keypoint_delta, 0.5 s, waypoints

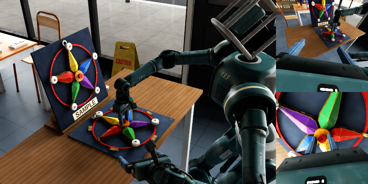R -86 922 1209, 0 100 0, -59 0 -81, 35. L -8 685 703, -42 36 84, 91 13 40, 110. Base. Camera 975, -1 53 85, 100 1 0

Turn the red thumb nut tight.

R500499500487500486513500514 B500500500
